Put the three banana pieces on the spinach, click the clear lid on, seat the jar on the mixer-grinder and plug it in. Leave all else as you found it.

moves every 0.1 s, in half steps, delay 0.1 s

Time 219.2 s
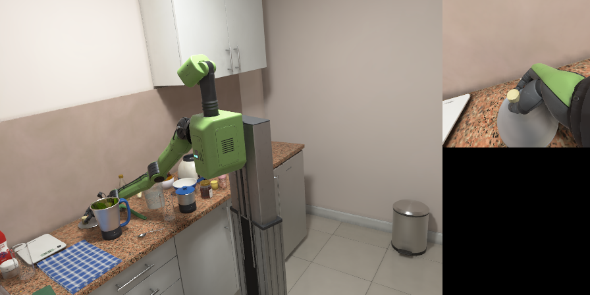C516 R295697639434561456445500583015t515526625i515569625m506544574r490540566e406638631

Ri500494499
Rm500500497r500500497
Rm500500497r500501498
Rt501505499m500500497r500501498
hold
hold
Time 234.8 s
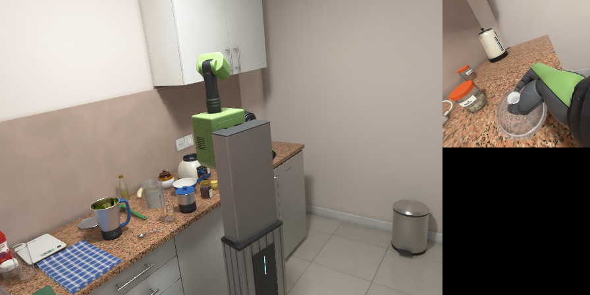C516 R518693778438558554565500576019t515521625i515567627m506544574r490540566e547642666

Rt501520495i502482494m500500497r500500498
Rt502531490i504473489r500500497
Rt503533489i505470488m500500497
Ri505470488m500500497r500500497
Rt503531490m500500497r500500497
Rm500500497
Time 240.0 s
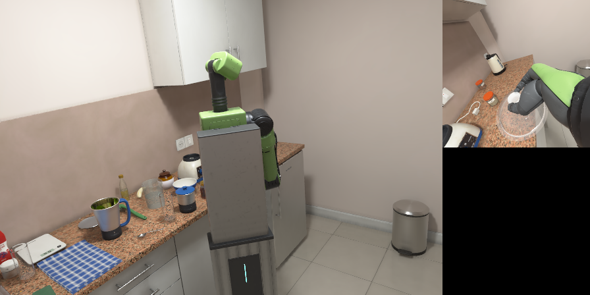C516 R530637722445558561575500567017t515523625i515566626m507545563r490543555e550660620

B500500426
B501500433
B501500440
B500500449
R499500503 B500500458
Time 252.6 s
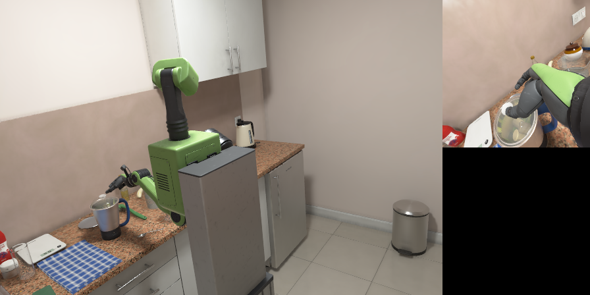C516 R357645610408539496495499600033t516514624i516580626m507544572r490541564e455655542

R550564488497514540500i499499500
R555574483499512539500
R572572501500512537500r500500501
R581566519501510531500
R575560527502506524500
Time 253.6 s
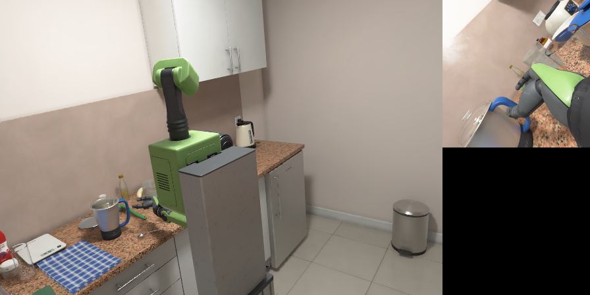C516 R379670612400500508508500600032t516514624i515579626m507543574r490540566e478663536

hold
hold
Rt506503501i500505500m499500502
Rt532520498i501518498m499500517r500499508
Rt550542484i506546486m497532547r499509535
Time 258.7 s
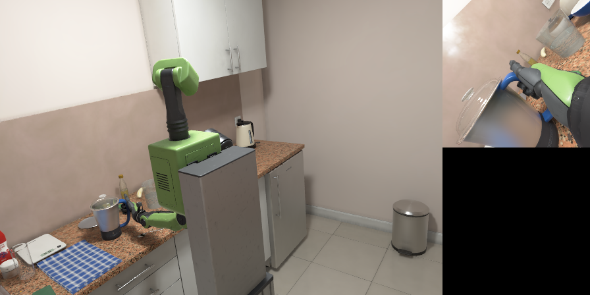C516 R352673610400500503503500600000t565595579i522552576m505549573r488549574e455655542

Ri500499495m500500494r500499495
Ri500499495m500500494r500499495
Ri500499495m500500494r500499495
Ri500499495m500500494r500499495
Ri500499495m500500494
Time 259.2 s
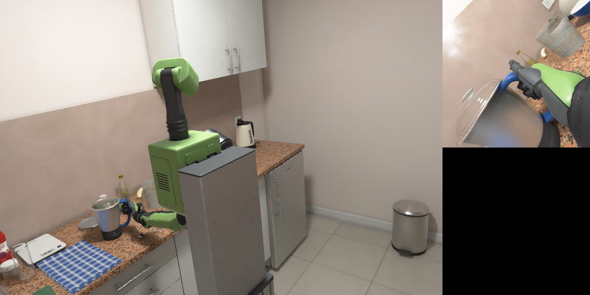C516 R353673610400498503503500600000t566595579i522550572m505546570r488546570e455655542

Ri500499495m500500494r500499495
R499494498500500500500i500499495m500500494
R497476499499500510500i501499495r500500495
R500452500497500520500i501500495m500501494r500500495
R502426503497500527500i500500495m500501494r500500495
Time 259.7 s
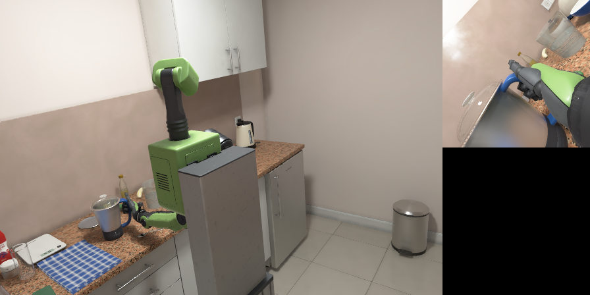C516 R353667611401488504504501600000t567594579i523547569m505545564r488546565e455655542

R514412508498500529500i500500495m500501495r500500496
R534406515499500526500i500500494m500501495r500501496
R556414519497502520500m500501495r500501496
R576430522498502513500i501501494m500502495r499501496
R590444518498502508500i501501494m500502495r499501496
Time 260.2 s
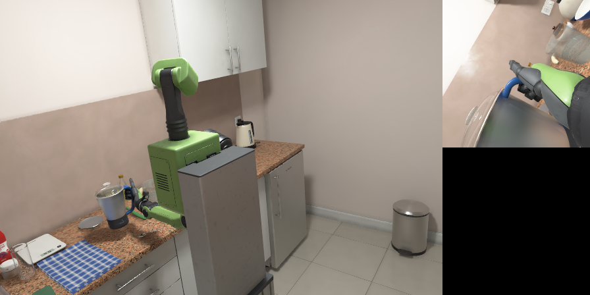C516 R363649614404473505505503600000t565595579i522544567m505543560r488547560e463659540

R602456510m500502495
R605464499499498503500i501501494m500502495r500501496
R604472485m500502495r500501496
R601476476499494503500i501502494m500502495
R601482467498490501500i501502494m500502495r500501496
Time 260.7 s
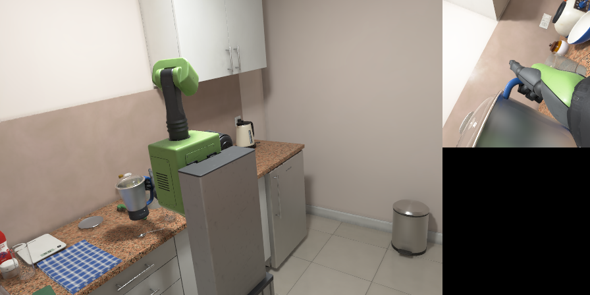C516 R390641614404471504503502600000t565595579i522542564m505542558r487545557e488664539

R598486461498486501500
R596488455498482501500i501502494r500501496
R593490453497476504500
R588490448497468502500i501502494r500502496
R578492447498464501500i501502493
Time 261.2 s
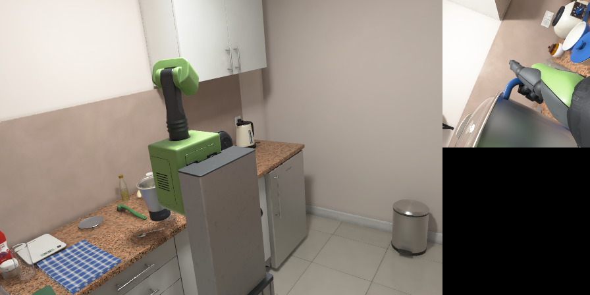C516 R414639602405471487485502599000t565595579i522540563m505541557r488545555e521657542

R563490449498464501500r500502496
R549492457498468501500
R534492467497474499500
R520494478497482499500r500502496
R509494488
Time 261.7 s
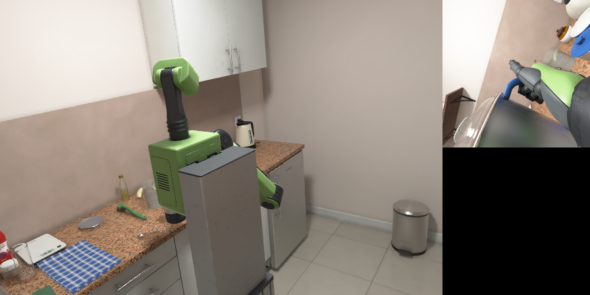C516 R426637592412471464461502592000t565595579i522540562m505541557r488544554e540645550

R503498496
hold
hold
hold
R499498498496500497500
hold
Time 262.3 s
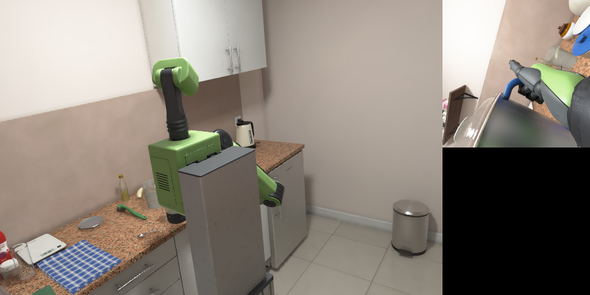C516 R426637591412471463460502592000t565595579i522540562m505541557r488544554e540644550

B500500497
B500500494
B500500491
B500500488
B500500486
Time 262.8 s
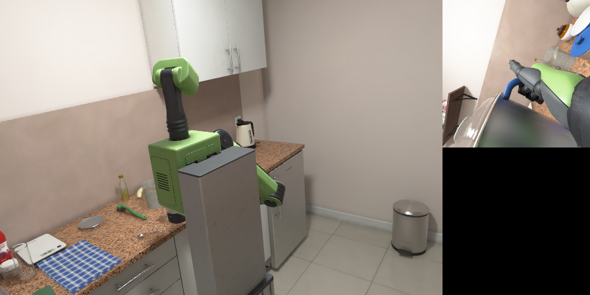C516 R428637592411471464462503592000t565595579i522540562m505541557r488544554e542644549

B500500484
B500500484
B500500482
B500500482
B500500482
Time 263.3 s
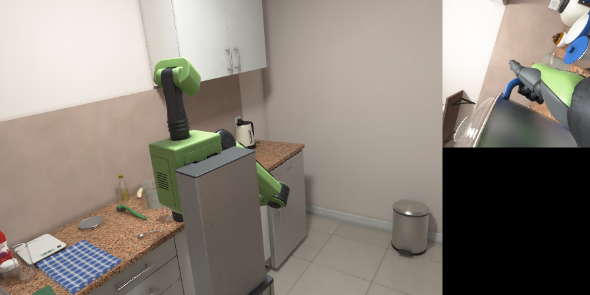C516 R435637595409471469467503594000t565595579i522540562m505541557r488544554e546644545

B500500483
B500500484
B500500485
B500500487
B500500490
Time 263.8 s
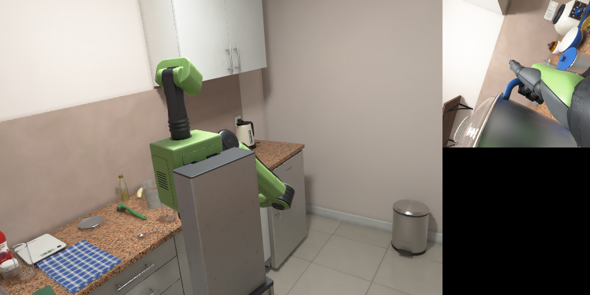C516 R442637597408471475473503596000t565595579i522540562m505541557r488544554e549644541

B500500492
B500500495
hold
B500500497
B500500491
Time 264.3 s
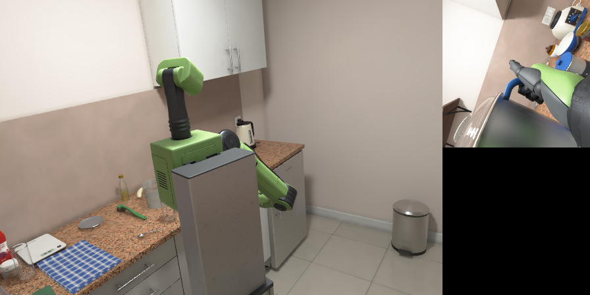C516 R444637598407471477475503597000t565595579i522540562m505541557r488544554e550644539

B500500482
B500500474
B500500466
B500500459
B500500451
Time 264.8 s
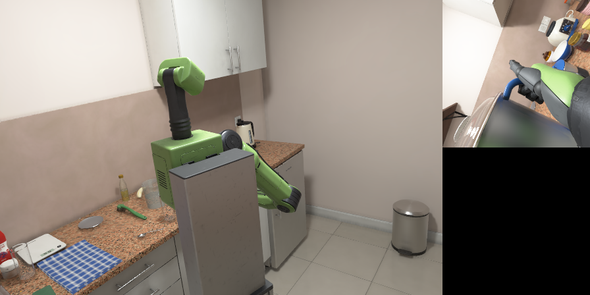C516 R456637600405471486484503599000t565595579i522540562m505541557r488544554e555644532

B500500445
B500500439
R499498498 B500500433
B500500428
B500500424
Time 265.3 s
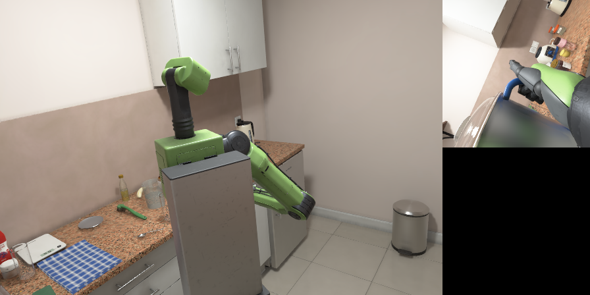C516 R479637602405471504504503600000t565595579i522540562m505541557r488544554e565644513

R499498498 B500500420
B500500416
B500500413
B500500412
B500500410
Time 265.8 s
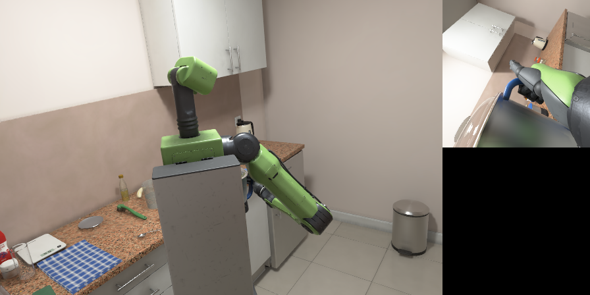C516 R514637596410471532532503595000t565595579i522540562m505541557r488544554e570644485

B500500410
R498498501 B500500410
B500500411
B500500414
B500500416
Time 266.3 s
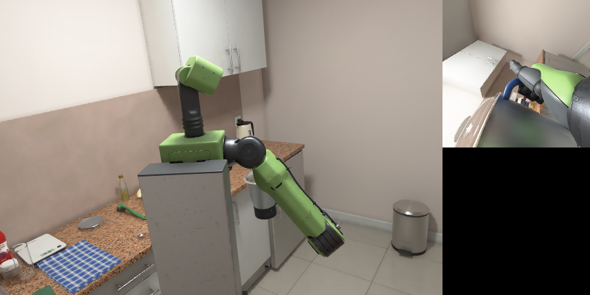C516 R548638578424471558560503580000t565595579i522540562m505541557r488544554e567644456

B500500419
B500500423
B500500428
B500500433
B500500438
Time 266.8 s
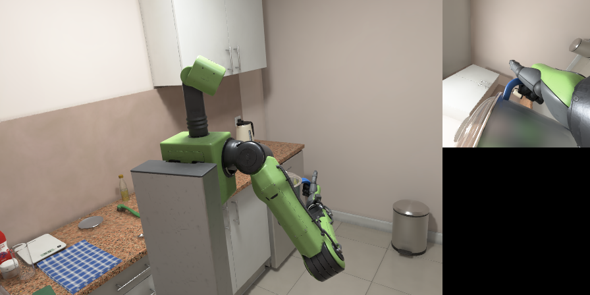C516 R574638552445471578581503558000t565595579i522540562m505541557r488544554e557644433

B500500444
B500500451
R497496502 B500500458
B500500465
B500500473
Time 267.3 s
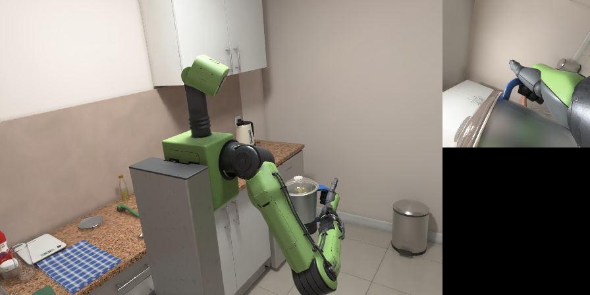C516 R584637535459471586590503544000t565595579i522540562m505541557r488544554e548644419

B500500481
B500500489
hold
hold
hold
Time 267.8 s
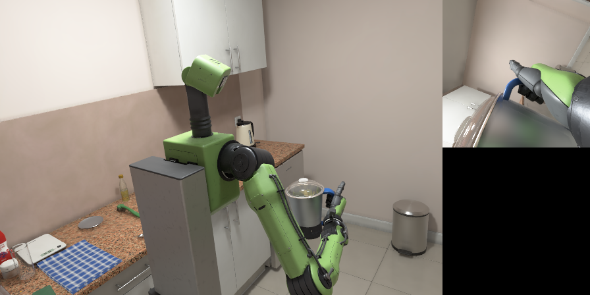C516 R586637531462471588591503540000t565595579i522540562m505541557r488544554e546644417

R500496496500496509500 B500500500
R503498489502490515500
R508508470502480515500
R515516448500470509500
R517514431499462503500
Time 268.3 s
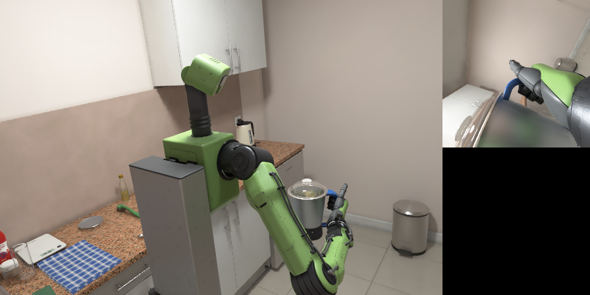C516 R587639525454466582585508552000t565595579i522540562m505541557r488544554e551638413

R513504421498456501500
R508494420499456503500
R503484423499458503500
R500480431499462503500
R501478440499466503500
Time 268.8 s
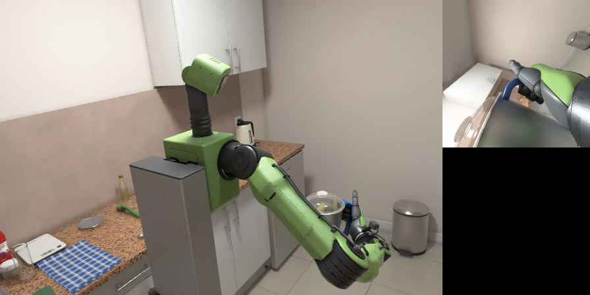C516 R589638504428466560562508578000t565595579i522540562m505541557r488544554e565621408

R500482452499474503500
R498484464498480501500
R498490480498488501500
hold
hold
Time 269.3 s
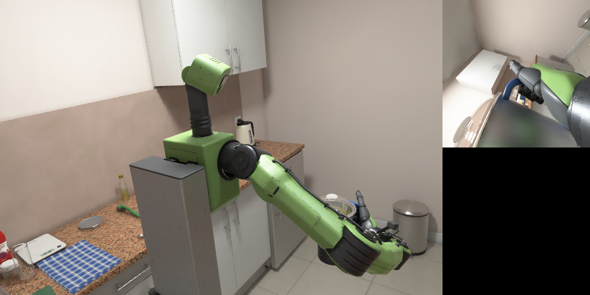C516 R589635495420466549550507587000t565595579i522540562m505541557r488544554e569616408

hold
hold
R499500503496500500500
B501500500
B504500500
B509500500
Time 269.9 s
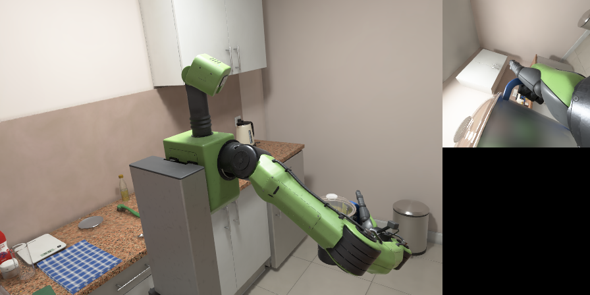C516 R589635496419467549549508587000t565595579i522540562m505541557r488544554e570615408

R500500504 B515500499
B521500499
B526500499
B531500499
B535500499
